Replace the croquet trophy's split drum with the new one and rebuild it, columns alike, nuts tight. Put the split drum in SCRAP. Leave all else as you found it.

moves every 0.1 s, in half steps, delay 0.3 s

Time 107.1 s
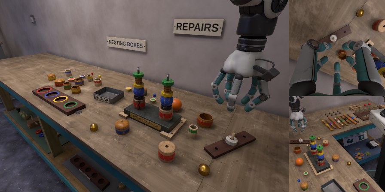C527 R563548356501600500452500588060t500461646i536489647m522531646r478531646l463489647e476445326

R420460549499590502500
R423468547502588501500
R421474547502588501500
R419476546499588502500
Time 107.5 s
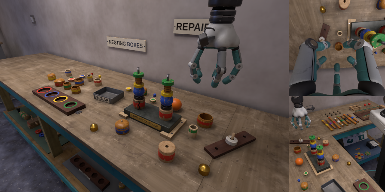C527 R546535367501600500518500598066t500459646i539488647m524533647r476533647l461487647e463429329

R418480550499586502500
R414484552502586501500
R406486556502584501500
R400490560502580501500
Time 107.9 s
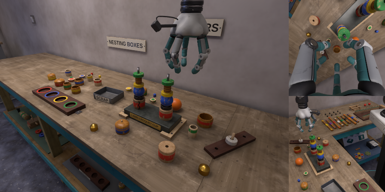C527 R529530377501600500575500566066t500459646i539488647m524533647r476533647l461487647e452420331

R404496557502570501500
R413500552501558503500
R431504540501544503500
R449510528500532500500
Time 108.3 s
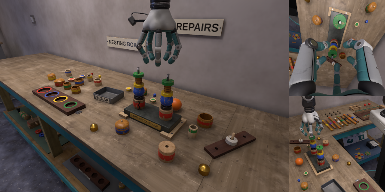C527 R508528390501600500599499512066t500459646i539488647m524533647r476533647l461487647e441414333

R467512516500520500500
R483512508502512501500
R493510501502508501500
hold
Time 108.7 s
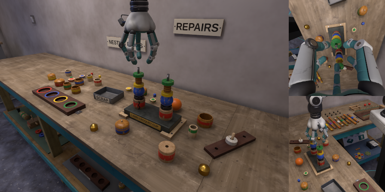C527 R494529399501600500598499481066t500459646i539488647m524533646r476533647l461487647e434413336

R499500497
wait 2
R502502496i499500500r500499500l501501500
R500516496t500503500i496501500m498497500r502497500l504502500
R499534497t500505500i495501500m497496500r503496500l505502500
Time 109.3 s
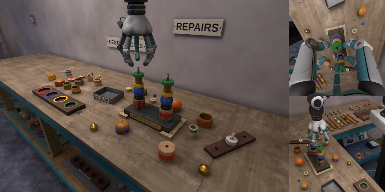C527 R493531400501600500597499477066t500459646i539488647m524533647r476533647l461487647e434413337

R499554497i495501500r503496500l505502500
R501566498t500505500i495502500m497496500r503496500l505502500
R500564496t500505500i495502500m497496500r503496500l505502500
R500552496i495502500m497496500r503496500l505502500
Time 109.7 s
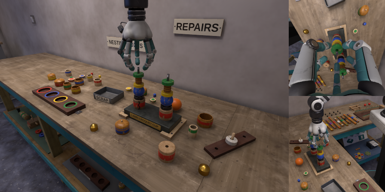C527 R493537400500600500597500477059t500462646i535489647m522530647r478531647l465489647e436414338

R499542497t500505500i495502500m497496500r503496500l506501500
R499534497t500504500i495502500m497496500r503496500l506501500
R499520497t500505500i495502500m497496500r503496500l506501500
Rt500505500i495501500m497496500r503496500l506502500
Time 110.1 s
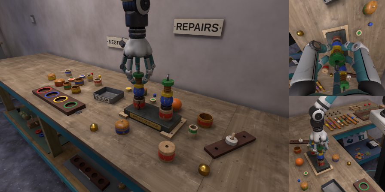C527 R493550400500600500597500477048t500468646i530490647m519526647r481526647l470491647e440419343

Rt500505500i497501500m499500500r503496500l501501499
Rt500501500i497501499m499498499r501498499l503501498
Rt500503498i492502496m495494497r504494497l509503496
Rt500507496i487504494m492489494r507490494l514504494
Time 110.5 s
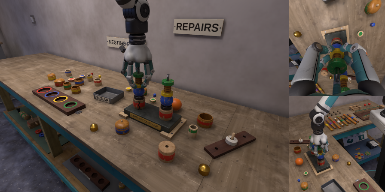C527 R493554400501600500597500477039t500473647i526492647m517523647r484522647l475491648e442421345

Rt500509495i485505492m491487493r509488493l516505492
Rt500509496l516505493
Ri486505493
hold
R501496498
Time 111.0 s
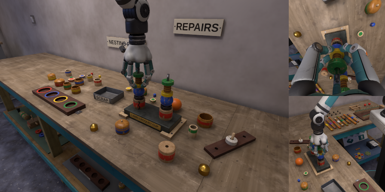C527 R493554400501600500597500477037t500474646i524492647m516522646r485521646l475492647e442421345

R501484498m491489494
R499468497
R500444496
R500424496
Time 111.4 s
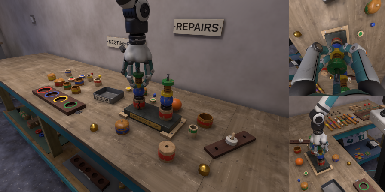C527 R493554400500600500597500477037t500474646i524492646m516522646r485521646l475492647e442421345

R499420497499500502500
R496430498
R487454499
R470478498
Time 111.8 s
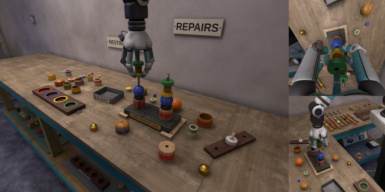C527 R493541400501600500597499477037t500474646i524492646m516522646r485521646l475492647e438417341

R444504498500498500500
R421524497500496500500
R409544498500494500500
R409560498500492500500
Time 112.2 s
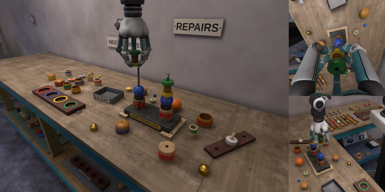C527 R488533400500600500597500477037t500474646i524493646m516522646r485521646l475492647e433413337

R420576498502492501500
R432588497502492501500
R447600497500492500500
R461606499500492500500
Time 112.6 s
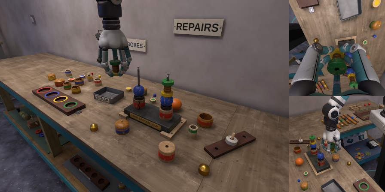C527 R469544400500600500598499482037t500474646i524493646m516522646r485521646l475492647e427411338

R475608498502494501500
R486606496502496501500
R495590496502496501500
R497572497
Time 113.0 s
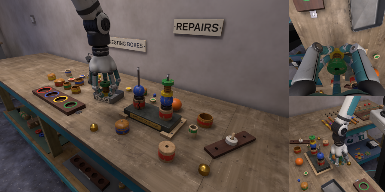C527 R459567400500600499599500488036t500474646i524493646m516522646r485521646l475492647e429418349

R499546497
R499526497
hold
hold
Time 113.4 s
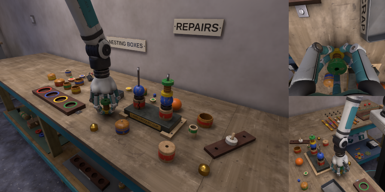C527 R457586400500600500599500490036t500474646i524493646m516522646r485521646l475492647e435430361

R501500498
hold
R499498497
hold
hold
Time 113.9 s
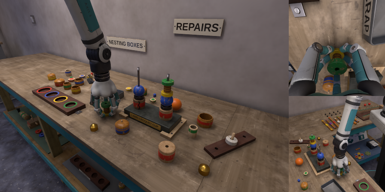C527 R457588400500600500599500490036t500474646i524493646m516522646r485521646l476492647e436432363

Rt500508497i486504494r510489494l515503493
Rt500507498i488503495m492490495r508491495l513503495
R501500498t500503499i495502498m497496498r503496498l506501498
R501500498500498500500t500500499i500501500m500501500r499500500l500501500
Rt500500499i501500500l499500500
Rt500499500m500501500r499501500l499500500
Rt500499500i501500500l499500500
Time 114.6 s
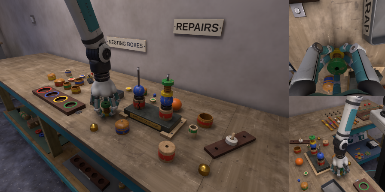C527 R457587400500600500599500490037t500474646i525492647m516522646r485521646l475492647e436432363

Rt500498500i502499500m501501500r499502500l497499500
Rt500494500i507497500m504505500r496505500l492498500
Rt500490500i512496499m507509499r494508499l487496499
R499484497t500488500i517494499m510513499r492511499l483495499
R499464497i516494499m509512499r493510500l484495499
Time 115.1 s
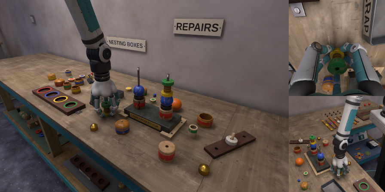C527 R457587400500600500600500491041t500472646i526492647m517524647r483523647l474492647e436432363

R499432497500502500500i506498500m503504500r496505500l495498500
R501406498i499500501m499500501r499501501l501500501
R508386497500502500500m498498501l504501501
R519376497500506500500
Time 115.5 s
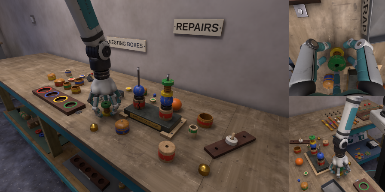C527 R457584400500600500600500491067t500460646i541487646m526535646r476533646l458487646e435430361

R537378496500508500500m499499500
R558386497500510500500
R577398498499510502500
R590408497499510502500
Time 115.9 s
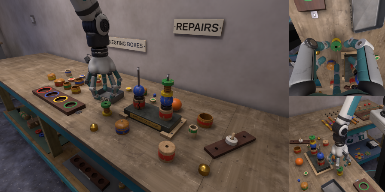C527 R459561400500600500599500488069t500458646i541487647m525535647r475534647l459487647e428416347

R591424496498508499500
R584440497499506497500
R571464498500504500500
R555482498500504500500
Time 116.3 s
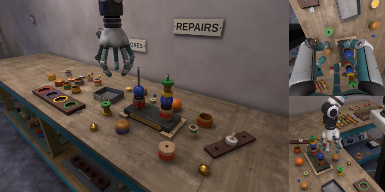C527 R475538400499600501598501481068t500458646i540487647m525535646r475534647l460487647e428410337

R535498495
R517508496
R505508498
R501504498
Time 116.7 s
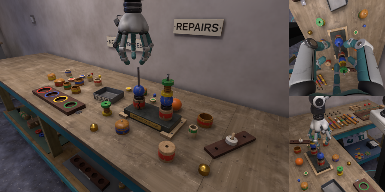C527 R491530400499600500597501477068t500458646i540487647m525535646r475534647l460487647e433412336

R499502497
hold
hold
R500520496
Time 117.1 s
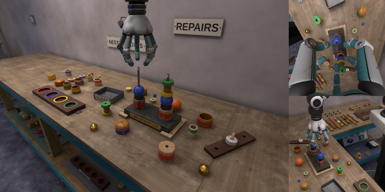C527 R493531400500600500597500477068t500458646i540487647m525535646r475534647l460487647e434413337

R500544496
R499562497500500496500
R499566497498500488500
R494556498494500473500
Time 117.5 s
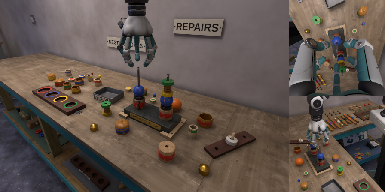C527 R493533400500600500597500477068t500458646i540487647m525535646r475534647l460487647e435414338

R493540497490500459500
R489530500489500454500
R491528501490500457500
R494534499490500457500
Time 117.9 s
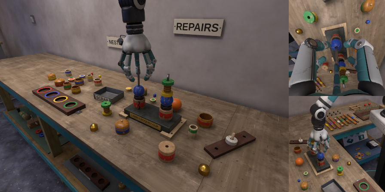C527 R493547400510600497597490477068t500458646i540487647m525535646r475534647l460487647e437417343

R494544499490500457500
R493552501492500464500
R497558501498500480500
R501560498
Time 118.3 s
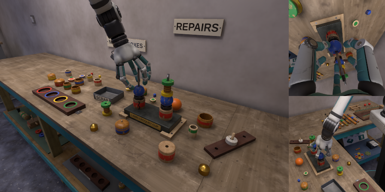C527 R492554400541591489588458479068t500458646i540487647m525535646r475534647l460487647e432419350

R500554496
R500540496
R499518497
hold
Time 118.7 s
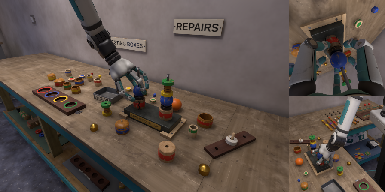C527 R492567400556582487580443480068t500458646i540487647m525534646r475534647l460487647e432428361

hold
hold
Ri494502502l506502502
hold
